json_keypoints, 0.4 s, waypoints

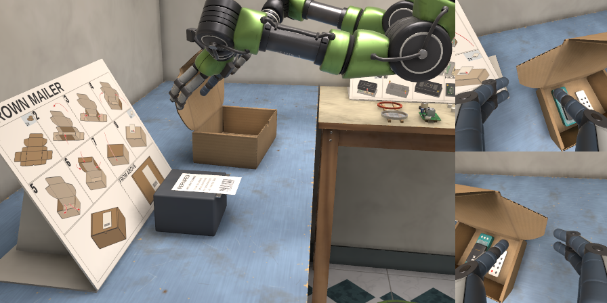R 652 -165 981, 58 26 -77, 36 -93 -5, 71, tips 0 -45 146, 12 43 146, -12 43 147. L 653 165 981, 58 -27 -77, -37 -93 5, 70, tips 0 44 146, 12 -43 147, -12 -43 147. Base. Camera 280 1172 1252, 26 -90 -35, -96 -28 -1
{"right": {"points": [582.4, -196.0, 1073.4, 636.1, -122.4, 983.2, 668.6, -207.1, 979.0], "thumb": [0.0, -44.8, 145.7], "index": [11.5, 43.1, 146.5], "middle": [-11.5, 43.1, 146.6]}, "left": {"points": [583.7, 196.8, 1073.2, 636.7, 122.7, 983.1, 669.9, 206.3, 978.8], "thumb": [0.0, 44.2, 145.9], "index": [11.5, -43.2, 147.0], "middle": [-11.5, -42.8, 147.0]}, "base": [0.0, 0.0, 0.000]}

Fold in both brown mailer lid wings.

{"right": {"points": [629.5, -173.2, 1077.3, 676.2, -100.6, 982.6, 707.5, -184.6, 976.3], "thumb": [0.0, -43.3, 145.7], "index": [11.5, 42.2, 146.5], "middle": [-11.5, 42.6, 146.5]}, "left": {"points": [631.4, 174.4, 1077.5, 676.6, 100.7, 982.9, 709.0, 184.5, 975.9], "thumb": [0.0, 44.3, 145.8], "index": [11.5, -43.3, 146.9], "middle": [-11.5, -42.0, 147.6]}, "base": [-0.1, 0.0, 0.000]}
